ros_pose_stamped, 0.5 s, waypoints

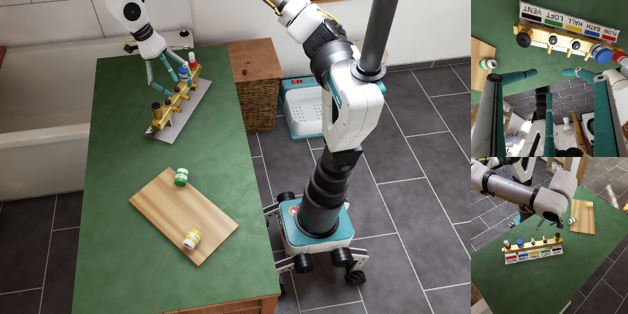R 506 -234 1053, -33 7 -94, -72 -66 20, 62, tips 0 -37 200, 32 19 200, -33 18 200. Base. Camera 446 681 1891, -8 -58 -81, -99 15 -1
pose: {position: {x: 0.5064, y: -0.2339, z: 1.0534}, orientation: {x: 0.897, y: -0.408, z: -0.167, w: 0.037}}
gripper: {position: 0.0616}
thumb: {thumb_x: 0.0000, thumb_y: -0.0369, thumb_z: 0.1998}
index: {index_x: 0.0320, index_y: 0.0188, index_z: 0.1997}
middle: {middle_x: -0.0327, middle_y: 0.0183, middle_z: 0.1995}
base: {forward: 0.0000, left: 0.0000, turn_left: 0.000}

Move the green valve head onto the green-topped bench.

pose: {position: {x: 0.5248, y: -0.0539, z: 1.0082}, orientation: {x: 0.810, y: -0.529, z: 0.013, w: 0.252}}
thumb: {thumb_x: 0.0000, thumb_y: -0.0364, thumb_z: 0.1998}
index: {index_x: 0.0320, index_y: 0.0187, index_z: 0.1998}
middle: {middle_x: -0.0326, middle_y: 0.0183, middle_z: 0.1996}
base: {forward: 0.0002, left: 0.0000, turn_left: 0.001}
